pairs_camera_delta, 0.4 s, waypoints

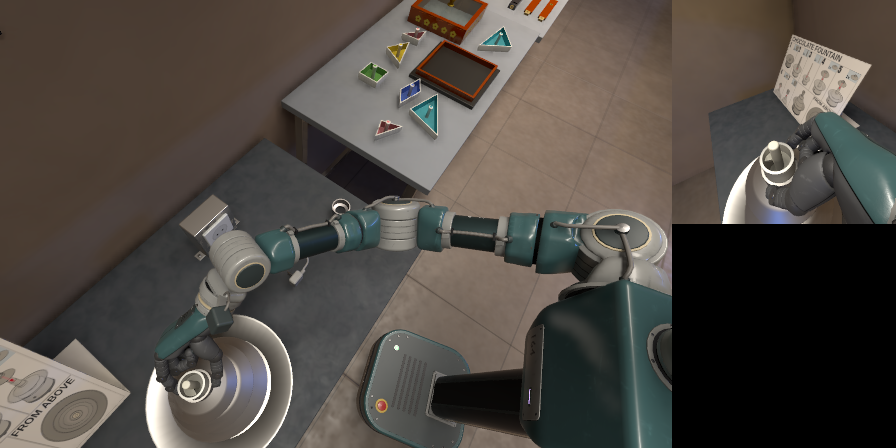R -225 256 506, 8 93 35, -98 14 -14, 26, tips 14 17 124, 14 73 125, 6 45 63, -10 43 56, -22 42 51. Base. Camera 898, 8 -46 -88

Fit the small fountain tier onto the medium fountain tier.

position x=-1 y=+5 z=+9 rotation rx=+0.1 ry=+0.0 rz=+0.1 grip=-15 thumb thumb_x=+1 thumb_y=+18 thumb_z=-3 index index_x=+2 index_y=-17 index_z=-4 middle middle_x=+0 middle_y=+0 middle_z=+0 ring ring_x=+0 ring_y=+0 ring_z=+0 little little_x=+0 little_y=+0 little_z=+0 | base forward=+0 left=+0 turn_left=+0.0
